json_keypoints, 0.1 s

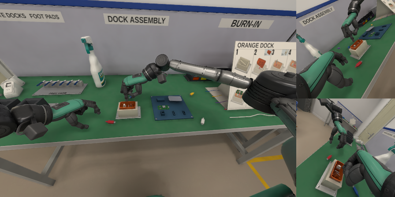R 511 -22 90, -2 28 -96, 15 95 27, 0, tips 23 47 80, 17 51 126, 6 43 77, -10 40 68, -22 38 62. L 450 137 59, 15 -31 -94, -77 56 -31, 52, tips 15 -13 124, 24 -80 125, 6 -81 125, -10 -40 66, -21 -39 59. Base. Head -14 33. Camera 144 -21 392, 74 -20 -64, -23 -97 3
{"right": {"points": [513.4, -55.2, 204.9, 509.8, -31.5, 86.9, 512.7, -12.4, 92.3], "thumb": [22.7, 46.7, 80.4], "index": [16.6, 51.5, 125.5], "middle": [6.3, 42.6, 77.4], "ring": [-10.2, 40.0, 67.9], "little": [-21.9, 38.4, 61.9]}, "left": {"points": [431.7, 174.1, 171.9, 422.2, 157.5, 48.0, 477.9, 117.2, 70.2], "thumb": [15.1, -12.9, 124.4], "index": [23.7, -80.0, 125.4], "middle": [6.2, -80.5, 125.1], "ring": [-9.6, -40.3, 65.8], "little": [-21.0, -39.2, 59.4]}, "base": [0.0, 0.0, 0.000], "head": [-0.237, 0.569]}

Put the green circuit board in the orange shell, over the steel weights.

{"right": {"points": [512.5, -59.9, 201.3, 509.2, -35.1, 83.5, 512.1, -16.2, 89.1], "thumb": [21.4, 43.7, 80.3], "index": [17.5, 48.1, 124.8], "middle": [5.8, 43.2, 74.1], "ring": [-10.2, 40.2, 66.6], "little": [-22.0, 38.6, 59.4]}, "left": {"points": [431.7, 174.0, 171.9, 422.2, 157.5, 48.0, 477.9, 117.2, 70.2], "thumb": [15.0, -13.1, 124.4], "index": [23.6, -79.6, 125.4], "middle": [6.1, -81.2, 124.9], "ring": [-9.6, -39.5, 65.8], "little": [-20.8, -39.3, 59.8]}, "base": [0.0, 0.2, 0.000], "head": [-0.236, 0.569]}
